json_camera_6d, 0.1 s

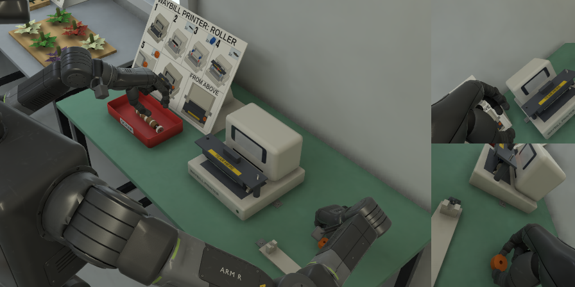R 262 237 1289, 1 74 67, -34 -63 70, 11, tips 15 29 124, 16 65 125, 7 44 69, -9 40 62, -21 40 56. L -148 -90 1323, 34 66 67, -84 53 -9, 30, tips 14 -24 124, 24 -69 125, 6 -69 125, -10 -40 66, -22 -39 60. Base. Camera 1052, -1 -75 -66
{"right": {"position": [0.262, 0.237, 1.289], "rotation": [-0.942, 0.231, -0.244, -0.336, -0.627, 0.702], "gripper": 0.011, "thumb": [0.015, 0.029, 0.124], "index": [0.016, 0.065, 0.125], "middle": [0.007, 0.044, 0.069], "ring": [-0.009, 0.040, 0.062], "little": [-0.021, 0.040, 0.056]}, "left": {"position": [-0.148, -0.090, 1.323], "rotation": [0.416, 0.535, -0.735, -0.841, 0.533, -0.088], "gripper": 0.030, "thumb": [0.014, -0.024, 0.124], "index": [0.024, -0.069, 0.125], "middle": [0.006, -0.069, 0.125], "ring": [-0.010, -0.040, 0.066], "little": [-0.022, -0.039, 0.060]}, "base": [0.000, 0.000, 0.000]}

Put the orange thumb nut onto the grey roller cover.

{"right": {"position": [0.262, 0.236, 1.288], "rotation": [-0.942, 0.231, -0.244, -0.336, -0.627, 0.703], "gripper": 0.000, "thumb": [0.017, 0.046, 0.119], "index": [0.018, 0.047, 0.120], "middle": [0.007, 0.044, 0.066], "ring": [-0.009, 0.040, 0.059], "little": [-0.021, 0.040, 0.054]}, "left": {"position": [-0.148, -0.090, 1.323], "rotation": [0.417, 0.535, -0.735, -0.841, 0.534, -0.089], "gripper": 0.030, "thumb": [0.015, -0.024, 0.124], "index": [0.024, -0.069, 0.125], "middle": [0.006, -0.069, 0.125], "ring": [-0.010, -0.040, 0.066], "little": [-0.021, -0.039, 0.060]}, "base": [0.000, 0.000, 0.000]}
